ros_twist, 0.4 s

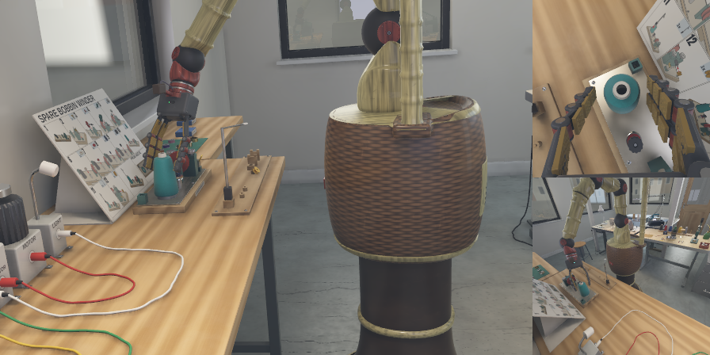R 570 185 107, 13 49 -86, 97 -24 1, 72. Base. Camera -76 1525 471, 27 -92 -28, -96 -26 -7

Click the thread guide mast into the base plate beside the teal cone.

twist: {linear: {x: -0.013, y: 0.005, z: 0.113}, angular: {x: -0.15, y: 0.02, z: 0.05}}
gripper: {position: 0.072}
cmd_vel: {linear: {x: 0.000, y: 0.000}, angular: {z: 0.000}}
